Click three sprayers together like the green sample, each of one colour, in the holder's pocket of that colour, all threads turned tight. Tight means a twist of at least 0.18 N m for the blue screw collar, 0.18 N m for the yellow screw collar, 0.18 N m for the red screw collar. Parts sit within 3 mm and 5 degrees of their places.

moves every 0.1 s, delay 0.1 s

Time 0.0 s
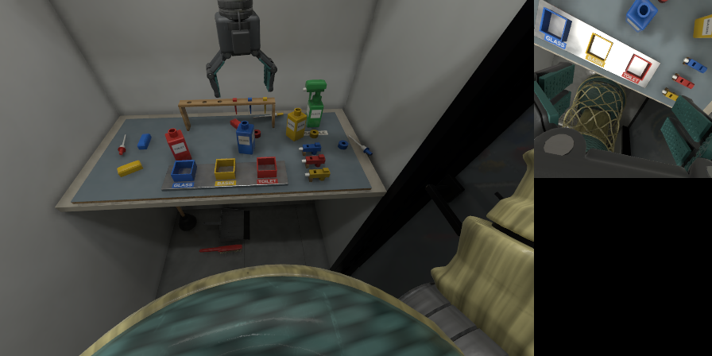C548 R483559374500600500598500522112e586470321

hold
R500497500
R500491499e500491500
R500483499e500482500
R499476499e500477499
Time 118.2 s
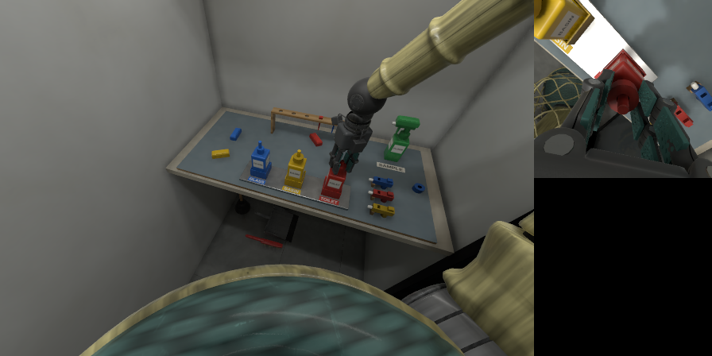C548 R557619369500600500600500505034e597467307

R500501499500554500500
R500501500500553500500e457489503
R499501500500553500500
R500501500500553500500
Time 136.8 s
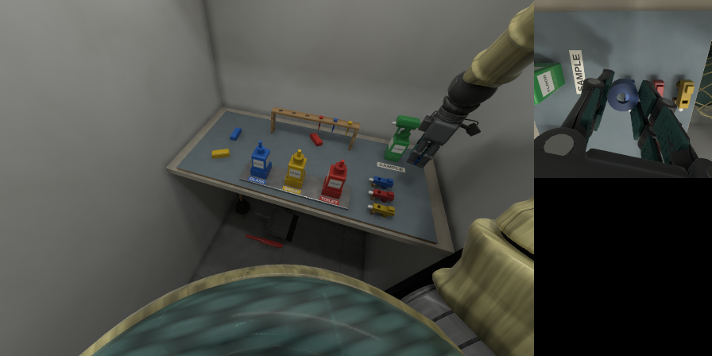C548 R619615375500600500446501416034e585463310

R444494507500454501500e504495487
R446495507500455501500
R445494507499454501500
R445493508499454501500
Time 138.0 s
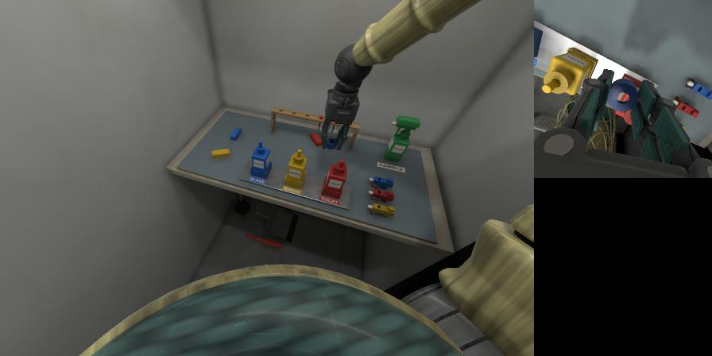C548 R547607385501600499600499493034e591465310

R444494508500455502500e504518526
R444494507500455501500e501518528
R444494507500454501500e496519530
R445495508500455501500e492520530
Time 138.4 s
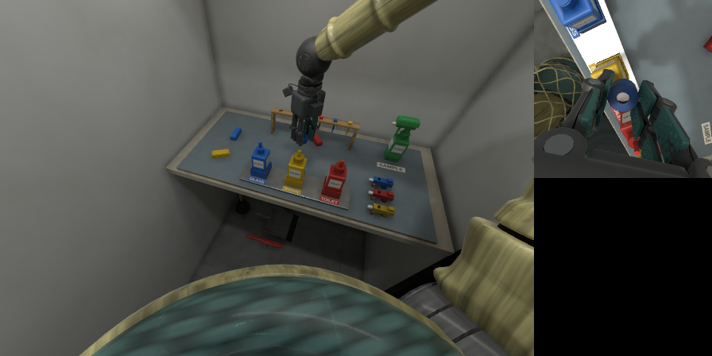C548 R523604389501600500581499558034e591472321

R446495508500456501500e489521530
R447495507499457501500e487520530
R453497506499462501500e485518527
R462502505500469501500e486516523
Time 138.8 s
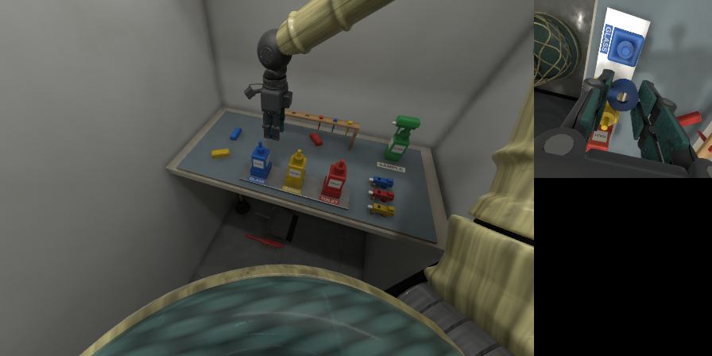C548 R503601392501600500536500593034e586480333

R476511503500480501500e490514518
R488517501500490501500e493511513
R496513500
hold
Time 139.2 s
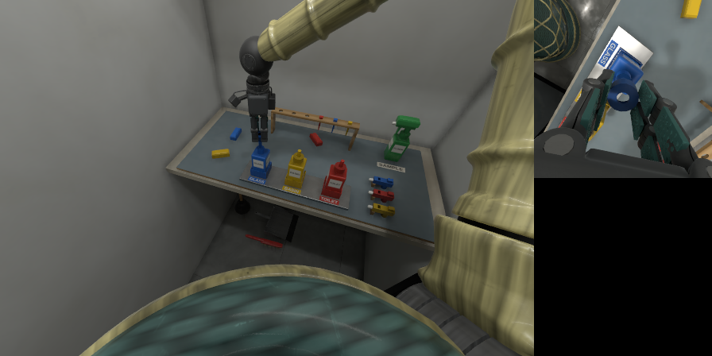C549 R491606393501600500503500600034e580486342

R500500499500500500500
hold
R500500501500501500500
R500502501500505500500
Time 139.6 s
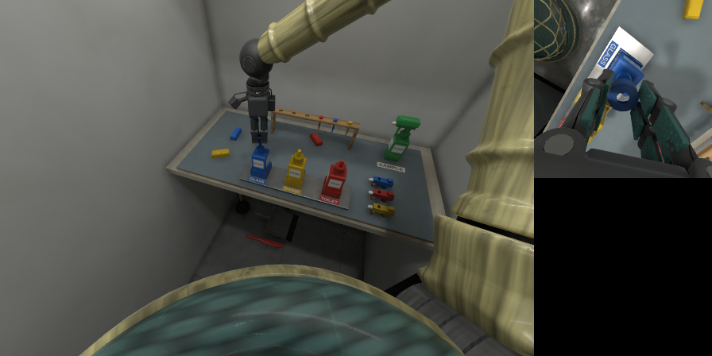C548 R492606393500600500503500600034e580487342

R501506500501509500500
R500511499501508500500
R500514499
R500514500
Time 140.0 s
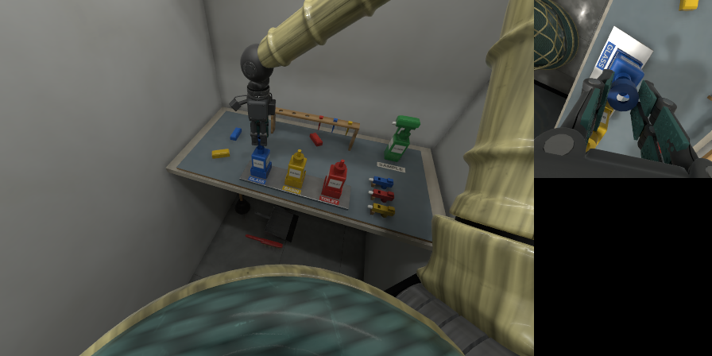C548 R492610393500600500513500599034e578486342

R500512500
R500511499
R500512499
R500511500e500507506
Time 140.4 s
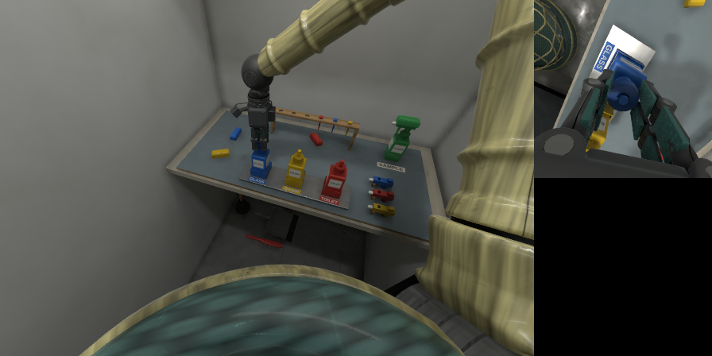C548 R492615393500600500513500599034e576488344

R500508500500503500500e500505504
R500504500500516501500e492495498
R500503499500531500500e481487493
R499503499500543499500
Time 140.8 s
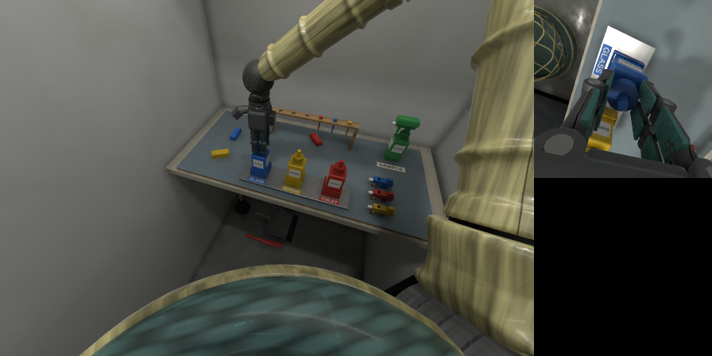C548 R492618393499600500529500596034e574488345

R499503500500550500500
R500503500500553500500e466481486
R500503500499554500500
R500503500499554500500
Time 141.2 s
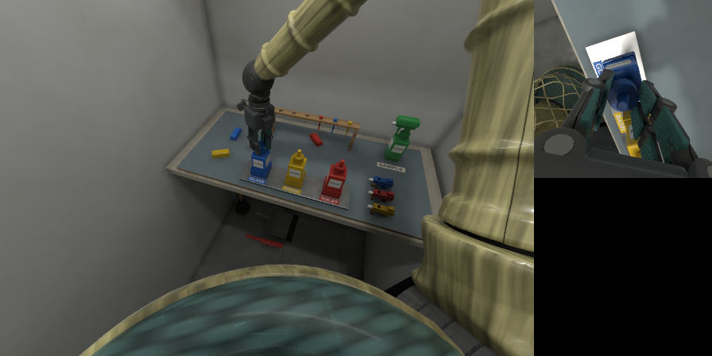C548 R492618394500600500586500550034e562479339

R500504499500553499500
R500504499500554499500e457486484
R500504499500554499500e459490485
R501504500499554500500e459492484
